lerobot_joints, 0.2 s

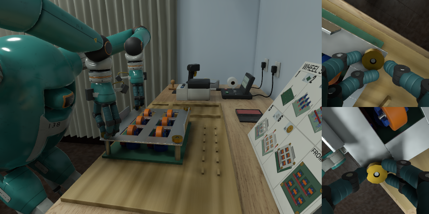R joints 143 70 -104 130 106 -71 116, 393 -133 845, -1 -1 -100, 84 -55 -1, 20, tips 0 -19 145, 12 16 146, -12 20 146. L joints 131 74 -90 131 -78 78 -160, 398 150 845, 1 0 -100, -44 90 0, 17, tips 0 20 145, 12 -27 148, -12 -2 140. Torso joints 334. Base. Camera 680 -649 1083, -22 93 -29, 98 22 -4
{"right_j1.pos": 142.6, "right_j2.pos": 69.8, "right_j3.pos": -103.6, "right_j4.pos": 129.9, "right_j5.pos": 106.3, "right_j6.pos": -70.8, "right_j7.pos": 116.2, "right_grip.pos": 16, "right_thumb_x.pos": 0.0, "right_thumb_y.pos": -18.7, "right_thumb_z.pos": 144.9, "right_index_x.pos": 11.5, "right_index_y.pos": 16.0, "right_index_z.pos": 145.8, "right_middle_x.pos": -11.5, "right_middle_y.pos": 20.4, "right_middle_z.pos": 146.2, "left_j1.pos": 130.7, "left_j2.pos": 73.8, "left_j3.pos": -89.8, "left_j4.pos": 131.0, "left_j5.pos": -78.0, "left_j6.pos": 78.5, "left_j7.pos": -160.3, "left_grip.pos": 14, "left_thumb_x.pos": 0.0, "left_thumb_y.pos": 19.9, "left_thumb_z.pos": 144.7, "left_index_x.pos": 11.5, "left_index_y.pos": -26.6, "left_index_z.pos": 147.6, "left_middle_x.pos": -11.5, "left_middle_y.pos": -1.9, "left_middle_z.pos": 140.2, "t1.pos": 334.5, "forward.pos": 0.0, "left.pos": 0.0, "turn_left.pos": 0.0}

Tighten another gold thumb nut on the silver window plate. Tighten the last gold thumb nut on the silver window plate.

{"right_j1.pos": 141.9, "right_j2.pos": 70.3, "right_j3.pos": -102.8, "right_j4.pos": 130.6, "right_j5.pos": 105.4, "right_j6.pos": -71.0, "right_j7.pos": 106.3, "right_grip.pos": 3, "right_thumb_x.pos": 0.0, "right_thumb_y.pos": 4.9, "right_thumb_z.pos": 134.1, "right_index_x.pos": 11.5, "right_index_y.pos": -1.1, "right_index_z.pos": 138.9, "right_middle_x.pos": -11.5, "right_middle_y.pos": 1.6, "right_middle_z.pos": 139.4, "left_j1.pos": 132.0, "left_j2.pos": 74.1, "left_j3.pos": -88.7, "left_j4.pos": 131.2, "left_j5.pos": -75.5, "left_j6.pos": 79.5, "left_j7.pos": -159.2, "left_grip.pos": 28, "left_thumb_x.pos": 0.0, "left_thumb_y.pos": 26.0, "left_thumb_z.pos": 144.7, "left_index_x.pos": 11.5, "left_index_y.pos": -26.6, "left_index_z.pos": 146.6, "left_middle_x.pos": -11.5, "left_middle_y.pos": -28.9, "left_middle_z.pos": 146.2, "t1.pos": 334.8, "forward.pos": 0.1, "left.pos": 0.1, "turn_left.pos": 0.0}
